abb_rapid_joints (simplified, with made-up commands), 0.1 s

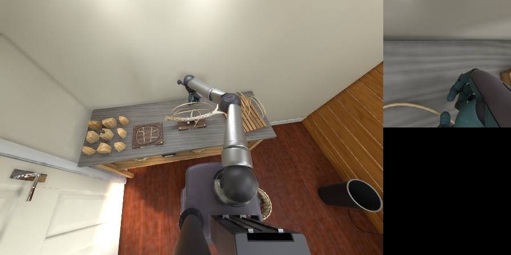R joints 5 93 70 43 93 -79 -108, 676 155 62, -46 17 -87, 69 -55 -47, 9, tips 17 30 106, 18 64 108, 6 43 74, -10 40 66, -21 39 60. Torso joints 796. Base. Head 0 60. Camera 11 155 865, 50 0 -87, 0 -100 0
MoveAbsJ [5.0,92.7,69.6,42.6,92.6,-78.6,-107.6], v10, fine, tool0;
g_MoveTo 8.8;
Set_thumb [17.1,29.9,106.3];
Set_index [17.5,64.1,108.2];
Set_middle [5.8,43.4,74.1];
Set_ring [-9.7,40.4,65.7];
Set_little [-21.1,39.1,59.5];
Set_torso [796.2];
Set_base [0.0,0.0,0.0];
Set_head [0.1,60.0];

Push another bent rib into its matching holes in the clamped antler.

MoveAbsJ [4.7,93.0,69.4,42.0,92.5,-78.6,-107.3], v30, fine, tool0;
g_MoveTo 9.3;
Set_thumb [17.2,29.7,106.7];
Set_index [17.5,63.3,108.1];
Set_middle [5.7,43.8,74.3];
Set_ring [-9.7,40.3,65.5];
Set_little [-21.3,39.6,59.2];
Set_base [-0.1,0.0,0.0];
